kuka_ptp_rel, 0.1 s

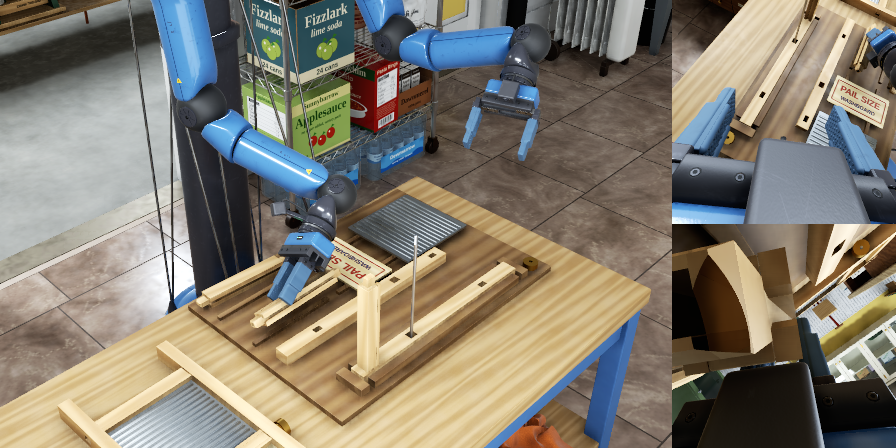R joints -12 0 76 -62 -85 -45, 442 -337 68, 16 -86 -48, 88 -10 47, 27. L joints 3 23 86 52 -92 -68, 611 66 261, 20 -77 -60, -97 -25 1, 94. Torso joints 745. Base. Camera 1328 -1192 1055, -55 62 -56, 75 66 -1

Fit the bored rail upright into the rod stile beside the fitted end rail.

R: PTP_REL {A1 0.67, A2 -0.12, A3 2.90, A4 2.34, A5 -0.39, A6 -0.05}
R: GRIP(18.1)
